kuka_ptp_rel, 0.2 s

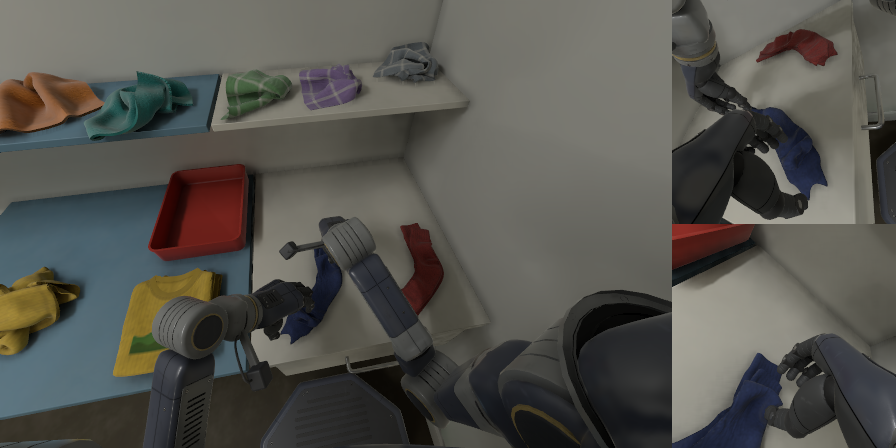R joints -22 13 -8 112 -16 -89 24, 452 -60 817, 4 0 -100, 100 2 4, 41, tips 15 19 124, 21 75 126, 4 75 126, -12 72 122, -28 76 110. L joints -8 -10 -11 134 21 -92 -32, 293 46 818, 1 -1 -100, -56 83 -2, 67, tips 15 -6 124, 21 -88 125, 4 -87 125, -12 -88 122, -28 -90 109. Torso joints 511. Base. Head -10 52. Camera 111 -17 1365, 60 -10 -79, -17 -98 0

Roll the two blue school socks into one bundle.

R: PTP_REL {A1 1.45, A2 0.43, A3 1.04, A4 2.12, A5 1.29, A6 -1.84, A7 -2.70}
R: GRIP(66.1)
R: SET_thumb({thumb_x -0.1, thumb_y -2.8, thumb_z 0.1})
R: SET_index({index_x 0.0, index_y 2.7, index_z 0.1})
R: SET_middle({middle_x 0.0, middle_y 6.3, middle_z 0.1})
R: SET_ring({ring_x -0.8, ring_y 7.8, ring_z 0.0})
R: SET_little({little_x -0.1, little_y 2.4, little_z -0.6})
L: PTP_REL {A1 1.05, A2 1.51, A3 1.16, A4 1.42, A5 1.60, A6 -3.27, A7 -0.30}
L: GRIP(66.8)
